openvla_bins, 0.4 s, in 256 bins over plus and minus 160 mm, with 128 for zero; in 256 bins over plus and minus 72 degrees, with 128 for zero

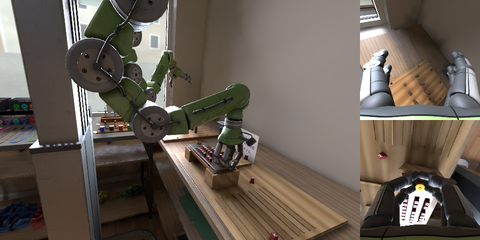R 178 167 629, -5 96 27, -82 12 -56, 0, tips 19 -8 143, 18 4 142, -18 17 146, -18 -18 146. L 3 -281 1252, 32 42 85, 95 -13 -30, 126, tips 18 74 147, 18 -74 147, -18 -74 147, -18 74 147. Base. Camera 425, 5 -96 -27

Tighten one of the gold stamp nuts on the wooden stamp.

117 128 126 124 211 151 0 128 132 126 128 123 125 128 124 126 128 132 125 128 128 128 128 128 128 255 128 128 128 128 128 128 128 128 128 128 128 128 128 128 128
